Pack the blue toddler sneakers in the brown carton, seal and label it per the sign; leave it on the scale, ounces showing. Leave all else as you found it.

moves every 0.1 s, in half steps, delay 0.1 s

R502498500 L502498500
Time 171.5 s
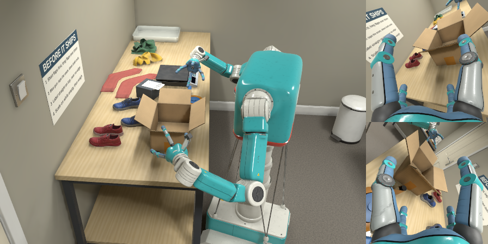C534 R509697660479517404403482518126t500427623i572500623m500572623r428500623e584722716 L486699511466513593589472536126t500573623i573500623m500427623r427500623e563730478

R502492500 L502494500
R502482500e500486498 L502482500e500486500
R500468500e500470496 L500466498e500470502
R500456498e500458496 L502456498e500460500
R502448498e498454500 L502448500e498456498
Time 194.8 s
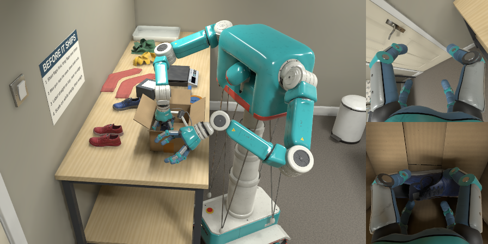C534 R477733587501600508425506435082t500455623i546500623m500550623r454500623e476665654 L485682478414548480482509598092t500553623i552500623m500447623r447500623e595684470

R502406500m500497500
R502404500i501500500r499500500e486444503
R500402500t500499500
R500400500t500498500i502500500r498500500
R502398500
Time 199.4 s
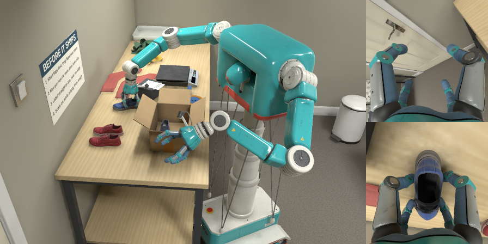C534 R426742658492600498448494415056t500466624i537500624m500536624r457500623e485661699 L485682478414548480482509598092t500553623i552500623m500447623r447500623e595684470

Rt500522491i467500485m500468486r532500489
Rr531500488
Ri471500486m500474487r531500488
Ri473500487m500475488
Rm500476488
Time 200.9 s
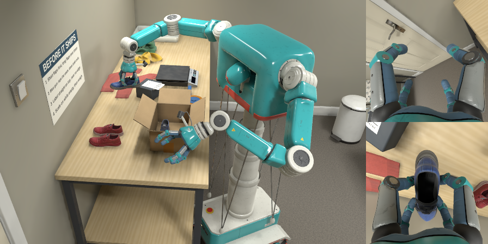C534 R426706658491600498453494412043t500470622i530500622m500527621r464500622e486643706 L485682478414548480482509598092t500553623i552500623m500447623r447500623e595684470

R520416478500480500500i473499488m499477489r530499489
R539440464500478500500i473499488m499477489r530499489
R554460451500474500500i473499488m499477489r530499489
R566480436500470500500i473498488m499477489r529498489
R574492427498468500500i473498488m499477489r529498489
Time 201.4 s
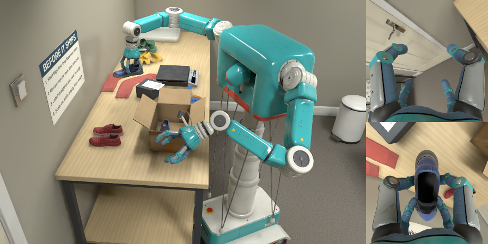C534 R434687650492600496472494404043t500470622i530500622m500527622r464500622e486635707 L485682478414548480482509598092t500553623i552500623m500447623r447500623e595684470

R577498423498468500500i473498488m499477489r529498489
R579498422500468498500i473498488m499477489r530498489
R581498420500468498500i473498488m499477489r530498489
R579498422500468500500i473498488m499477489r529498489e476504458
R579498422500468500500i473498488m499477489r529498489
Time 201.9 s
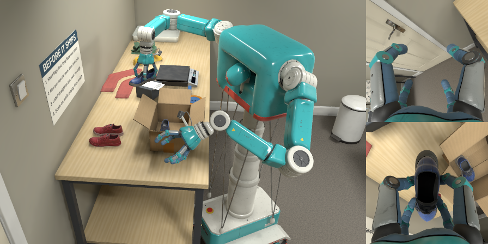C534 R455686629494600494503494400043t500470622i530500622m500527622r464500622e483637701 L485682478414548480482509598092t500553623i552500623m500447623r447500623e595684470

R579498422498468500500i473498487m499477489r530498489
R579500422498468498500i473498487m499477489r530498489
R579498422500468498500i473498487m499477489r530498488
R579498422500468500500i473498487m499477489r530497488
R579500424500468500500i473497487m499477489r529497488
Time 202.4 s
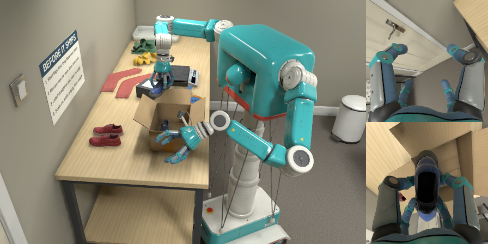C534 R477687608496600492533494406043t500470622i530500622m500527622r464500622e475639684 L485682478414548480482509598092t500553623i552500623m500447623r447500623e595684470

R572510431500468500500i473497487m498477489r529497489
R561524440498468500500i473497487m498477489r529497489
R539554462498470500500i473497487m498477489r529497489
R519574484500474498500i473497487m498477489r529497489
R508552497500484498500i473497487m498477489r529497489
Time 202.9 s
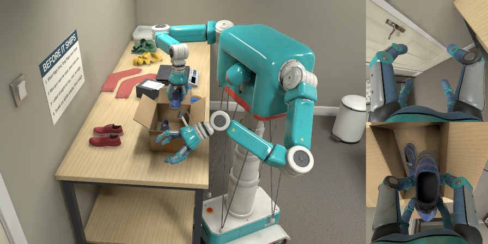C534 R495694590498600491560494420043t500470622i530500622m500527622r464500622e472646664 L485682478414548480482509598092t500553623i552500623m500447623r447500623e595684470

R502516502498494500500i473497487m498477489r529497489
R502498500i473497487m498477489r529497489
Ri473497487m498477489r529497489
R502502502i473497487m498477489r529497489
R500534500i473497487m498477489r529496488
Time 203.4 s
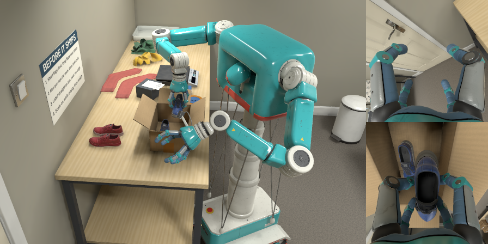C534 R495701590500600491566493425043t500470622i530500622m500527622r464500622e472650664 L485682478414548480482509598092t500553623i552500623m500447623r447500623e595684470

R500568500i473497487m498477489r529496488e506534501
R500582502i473496487m498477489r529496488
R500584502i473496487m498477489r529496488
R502582500i473496487m498477489r529496488
R502576500i473496487m498477489r529496488
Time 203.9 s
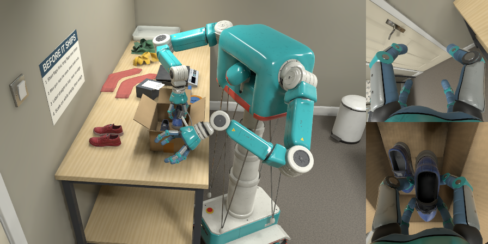C534 R495719590500600491566493425043t500470622i530500622m500527622r464500622e474659664 L485682478414548480482509598092t500553623i552500623m500447623r447500623e595684470

R500568502500502502500i474496487m498477489r529496488
R500558502i474496487m498477489r530496488
R502544500500500500500i474496487m498477489r530496488
R502532500t500514495i479498492m498483493r523498493
R500516500t500505499i493499498m499494498r508499499
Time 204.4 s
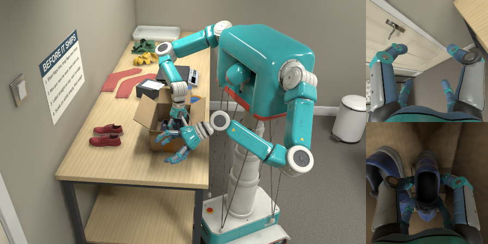C534 R495737589500600491565494424043t500470622i530500622m500527622r464500622e478670663 L485682478414548480482509598092t500553623i552500623m500447623r447500623e595684470

R502504502t500499500i501500500m500501500r499500500
Rt500498500i502500500m500502500r499500500
Rt500497500i504500500m500502500r498500500
Rt500496500i505500500m500503500r498500500
Rt500491501i511500501m500510501r495500500
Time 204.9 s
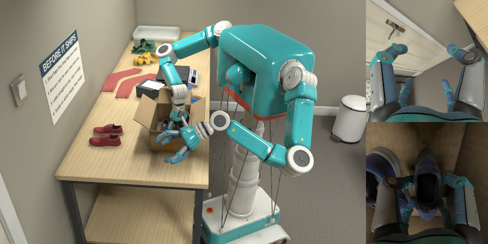C534 R495740589499600491565494424049t500468622i531500622m500531622r460500623e478671663 L485682478414548480482509598092t500553623i552500623m500447623r447500623e595684470

Rt500490501i511500501m500512501r494500500
Rt500490501i507500500m500511500r494500500
Rt500497500i502500500m500504500r498500500
Rt500501500r503500500
Ri499500500m500498500r505500500
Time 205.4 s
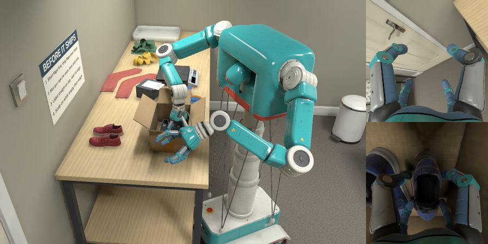C534 R495740590499600491565494424072t500457623i542500623m500543623r454500623e478671663 L485682478414548480482509598092t500553623i552500623m500447623r447500623e595684470

hold
Rm500499500
hold
R502490500r502500500
R500460500r503500500
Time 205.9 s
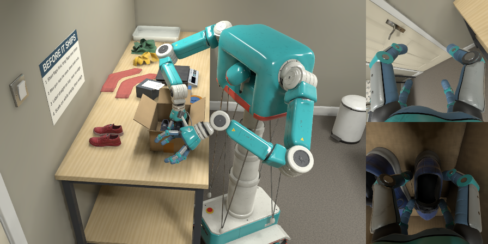C534 R495740589499600491565494424069t500459623i541500623m500541623r457500623e478671663 L485682478414548480482509598092t500553623i552500623m500447623r447500623e595684470

R500426500r502500500
R502412500
R502410500t500499500i501500500m500501500r498500500
R500408500
R500406500t500496500i504500500m500504500r496500500
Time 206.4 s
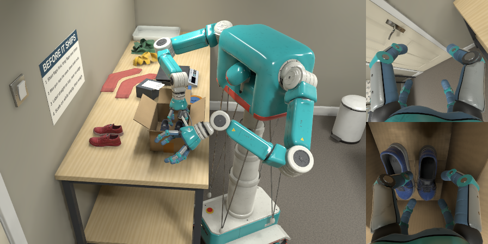C534 R495722589499600491565494424069t500459623i541500623m500541623r459500623e475662664 L485682478414548480482509598092t500553623i552500623m500447623r447500623e595684470

R502404500
R502402500t500496500i504500500m500504500r496500500
R500400500t500497500i504500500m500504500r496500500
R500406500
R502442500e497460494
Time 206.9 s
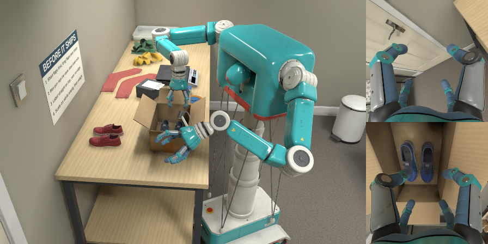C534 R495696590499600491565494425078t500454623i546500623m500546623r454500623e472647663 L485682478414548480482509598092t500553623i552500623m500447623r447500623e595684470

R502480500
hold
hold
hold
B499500500
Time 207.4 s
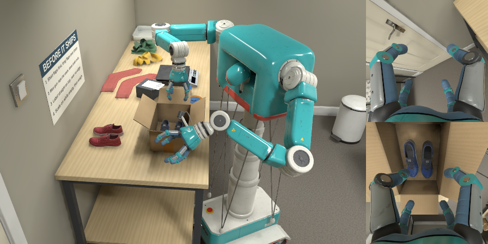C534 R495688589499600491565494424081t500453623i548500623m500547623r453500623e472642663 L485682478414548480482509598092t500553623i552500623m500447623r447500623e595684470

B492500501
B478500503
B464500506
B454500508
B448500509
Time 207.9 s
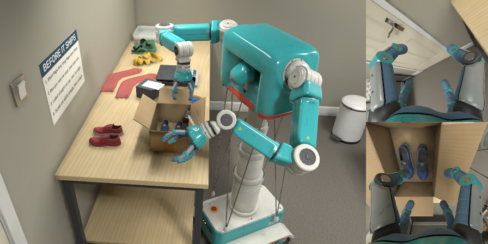C534 R503689593500600491566494425081t500453623i548500623m500547623r453500623e480642666 L493682481415548480482509598092t500553623i552500623m500447623r447500623e604684474

B446500510
B450500511
B459500510
B472501508
B487501505
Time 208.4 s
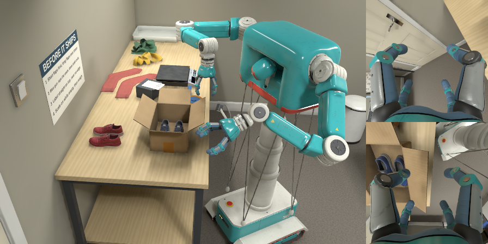C534 R529688602499600491568494427081t500453623i548500623m500547623r453500623e503642674 L522682491415547478479509597092t500553623i552500623m500447623r447500623e632684485

hold
hold
hold
hold
hold
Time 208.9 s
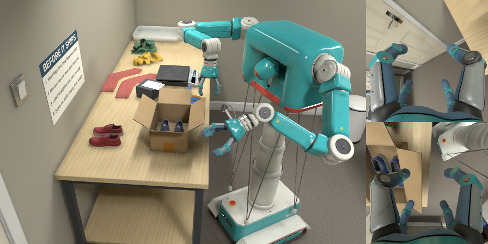C534 R531689602500600491568494427081t500453623i548500623m500547623r453500623e505642675 L525682491415548477478509597092t500553623i552500623m500447623r447500623e636684487

hold
hold
hold
hold
B500500500
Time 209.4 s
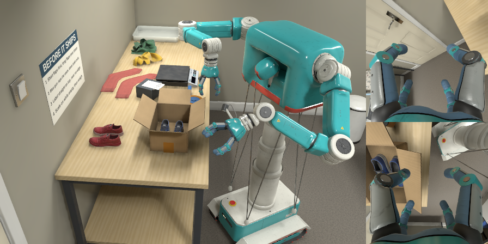C534 R531688602500600491568494427081t500453623i548500623m500547623r453500623e505642675 L525682491415548477478509597092t500553623i552500623m500447623r447500623e636684487

Lt500490503i497500502m500504502r504500502
Lt500470505i488500505m500512505r512500505
Lt500451501i477500507m500523507r523500507
Lt500440488i469500505m500531505r531500505
Lt500452482i476500503m500524503r524500503
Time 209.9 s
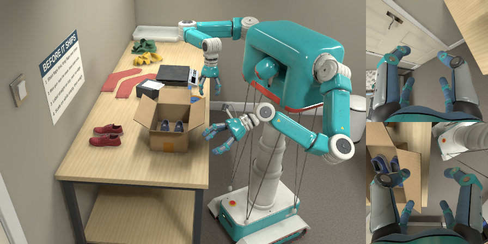C534 R531688602500600491568494427081t500453623i548500623m500547623r453500623e505642675 L525682491415548477478509597056t500526629i544500628m500456628r456500628e636684487

hold
Lt500490493
Lt500494496i495500499m500505499r505500499
Lt500494495m500507499
Rt500508503i497500502m500497502r503500502
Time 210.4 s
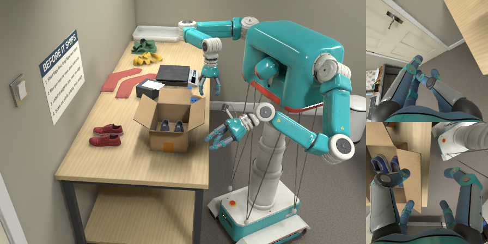C534 R531688602500600491568494427081t500453623i548500623m500547623r453500623e505642675 L525682491415548477478509597000t500482615i520500631m500476632r480500631e636684487

Rt500528505i490500505m500488506r511500505 Li499500500
Rt500546500i479500507m500477507r521500507 Lt500497498m500504499
Rt500557488i474500506m500477505r526500505 Lt500497497m500506498
Rt500545482i478500502m500479502 Lm500504499
Rt500527484i486500500 Lt500497497m500505499
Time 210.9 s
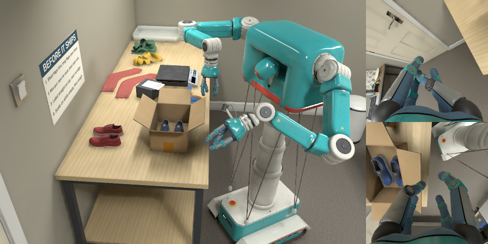C534 R531688602500600491568494427021t500497625i533500631m500531630r468500630e505642675 L525682491415548477478509597000t500481614i518500631m500476632r482500630e636684487

Rt500509494i492500499 Lm500506499
Rt500504497m500493499r504500500
R498498502500498502500t500503497m500494499r502500500 L500498502m500505499
R472498507492480508500m500494499 L489500513508506500500
R441498513485460517500t500504497m500496499 L473504525518512499500
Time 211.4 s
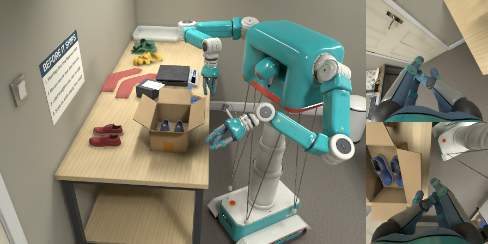C534 R531689602499600491569494428000t500518615i518500631m500524632r481500631e505642675 L525682491415548477478509597000t500482614i518500631m500477631r482500630e636684487

R427500520483450523500m500497499 L466506532522516501500
R429500522485448527500 L466508532522516499500m500505498
R437500521487448529500t500504496m500498500 L468508532522514499500
R441500523487448529500t500505496m500497499 L468506532522514499500m500506498
R445500527488450531500t500503497m500497499 L468506532522516497500t500497497m500503500
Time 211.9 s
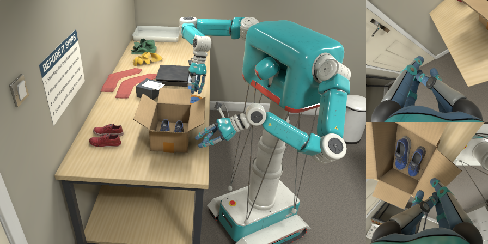C534 R512689607486596475593505465000t500519614i518500631m500525631r482500630e506642692 L516685499414551498491490599000t500481614i518500631m500477630r482500630e629684489

R450502531490452533500 L468506532522516497500m500503500
R458502532492452534500m500496499 L468508532522516497500t500497497
R462502534494452536500t500505496 L468508532522514497500
R466502538496454538500 L466506532522514495500
R472502539496456540500t500504496 L465508530522516495500
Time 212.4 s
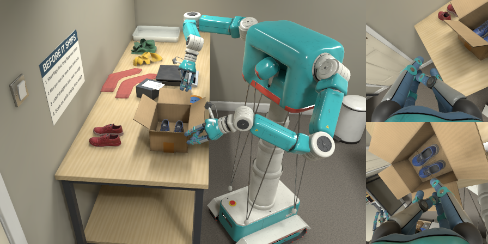C534 R498690614473586456594534508000t500520613i518500631m500524631r482500630e512641710 L507688509417552521505469595000t500481613i518500631m500476631r482500630e619684492

R478504541496458542500t500503497 L465508530522516495500
R484504545498460544500 L468508532522514495500t500497497
R488504549500462546500t500503497 L468506532522514493500m500504499
R493504550500462546500 L465506530520516493500
R499504552502464548500 L465506530520516493500
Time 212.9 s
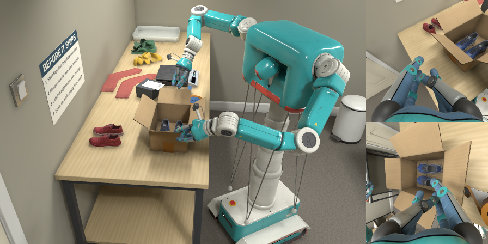C534 R492691626460571441562568539000t500520613i518500631m500525631r482500630e523638727 L497691518425550544516449585000t500481613i518500631m500477631r482500630e607683498

R503506554503468550500t500504496 L465508530520514493500
R509504554502472548500 L467506530520514493500
R511504554504474546500 L469506528518514491500t500497497
R512504547504476542500t500505495 L477504521512510493500t500498498
R514502541504480538500t500503497m500497499
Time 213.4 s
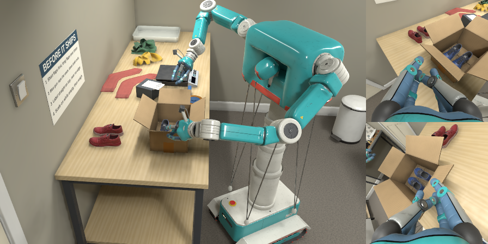C534 R492693640451552430513584553000t500521612i518500631m500525631r482500630e538633740 L488694527437545563523433571000t500481613i518500631m500477631r482500630e593677507

R514502539504484536500t500505495 Lm500503499
R514502531503488528500t500503497
R507500518503494514500t500505495
R502498504500498504500t500502498
hold
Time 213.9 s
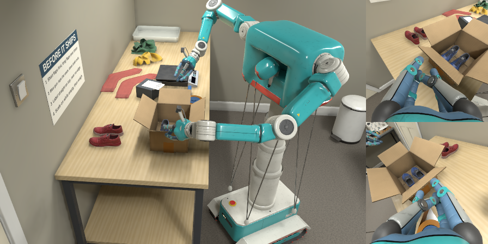C534 R495694649448541425483581556000t500521612i518500631m500525630r482500630e546632746 L487694528438544565523431569000t500481613i518500631m500477630r482500630e590676509

hold
R499540490 L503538510
R497576478 L503572520500500502500
R496554460502498502500m500496500 L504556536496502502500m500503499
R497510446t500503497 L504516548494504504500
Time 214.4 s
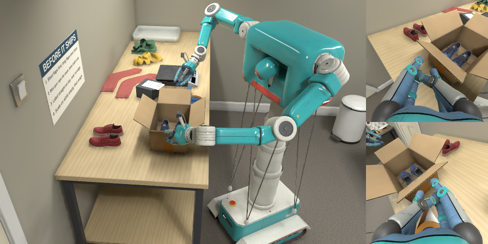C534 R495702646448541425483582555000t500521612i518500631m500525630r482500630e544643745 L487702530438544565524431569000t500481613i518500631m500477630r482500630e591680511

R499482436504498502500t500505495 L509488554490504507500t500497498e512514499
R497472434504498502500t500503497m500497499 L509474560488506509500e510510495
R496474430506496504500 L505468564485510511500r501500500
R496482428510494507500 L505472566481514513500r501500500
R494494426515488515500m500496499r499500500 L508480568479516515500t500498499
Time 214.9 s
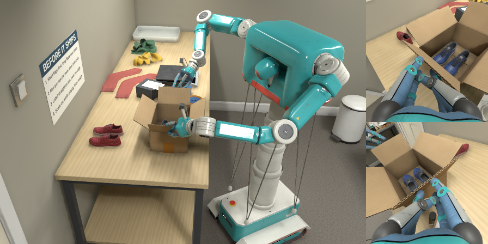C534 R494700629449542425479579558000t500521612i518500631m500525631r484500630e531648735 L488701545438546564532441574000t500480613i518500631m500477630r483500630e593684512

R496512428517482523500 L508492568477516517500
R497528436521476527500r499500501 L508508568477516517500t500499499r497500501
R497542446524470531500 L507520566475518517500
R498556460524464533500r495500502 L507534558473518517500t500497497r495500501
R499562474522462531500r495500501 L506544548473520519500t500496496
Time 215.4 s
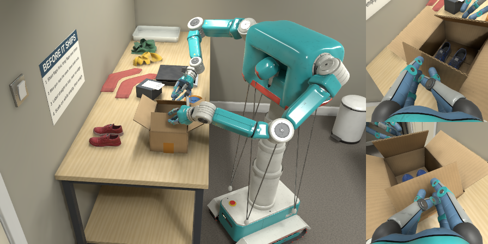C534 R493705611454545423452560564000t500521612i518500631m500524630r488500629e519654719 L490701563440551562552465578000t500480613i518500631m500477630r487500629e592685516

R499542488515476519500r494500501 L506556536473522519500t500495496r493500502
R500510498504492506500t500502498m500497500r494500501 L503558524473520517500r490500503
R498466504498496500500m500496500 L503538510483512511500r489500503
R494432504494496498500r492500502 Lt500498498r488500503
R486420497488490495500m500497499 Lt500499499r486500502
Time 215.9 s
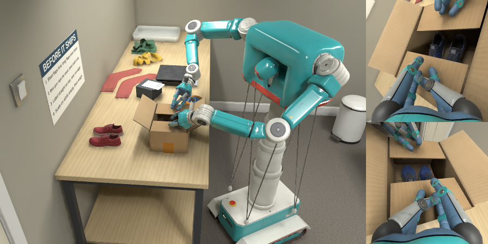C534 R492711607462546420432544558000t500521612i518500631m500524631r484500630e516654715 L491714571442556560568493573000t500479612i518500631m500476630r486500630e592688520

R475426485480482493500m500498499r495500501 L502500498t500500499r489500502
R466448464478482493500 Lt500498498
R461474444480484495500r501500500 Lt500497497r490500501
R458486428482484495500m500497499r501500500 Lr490500501
R458494426484486495500 Lt500496496
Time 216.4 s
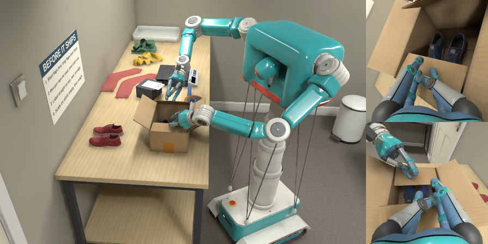C534 R485695599476534409428556540000t500521612i518500631m500525630r479500632e515651714 L491714572442556560569493572000t500479613i518500631m500476630r483500631e592688521

R462502430486488497500
R471516439490492497500t500502498 Lt500496496r489500501
R486532455494496498500m500497500 Lt500498498r489500501
R496544468 Lt500496496r488500501
R499548476 Lt500498498r488500500
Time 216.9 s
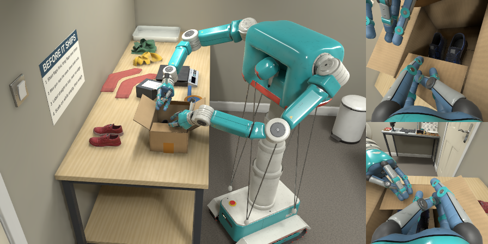C534 R476698581487524404426563526000t500521611i518500631m500524630r479500632e512665697 L491714572443556560569493572000t500479612i518500631m500476630r484500631e592688521

R501548482t500502498
R501544488 Lr492500500
R502542494 Lr490500500
R502536500 Lt500498498r489500501
R502530502 Lr490500501
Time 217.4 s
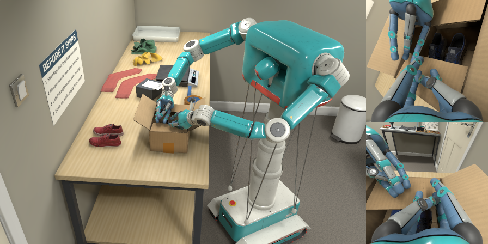C534 R476711576486524404426562526000t500521611i518500631m500525630r479500632e515676689 L491714572443556560569493572000t500479612i518500631m500476630r482500629e592688521

R502518502
Rr501500500 Lr493500502
Lr495500502
hold
L502490498r497500501
Rm500496499r500500499 L514452499r498500501
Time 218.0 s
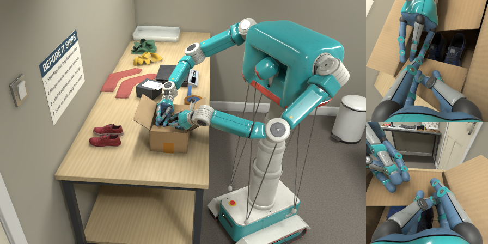C534 R476716576486524404426562526000t500521612i518500631m500524630r482500631e516679688 L491714571443556560568493573000t500479612i518500631m500476630r475500631e592688521

Rm500495499 L530414500r501500501
R502498500500500500500r499500500 L551412509496502506500r504500500e520486455
Rt500502498m500495499 L569432520493504510500r507500499
Rm500494499 L586456532491506512500r508500499
L598472539489506517500r506500499
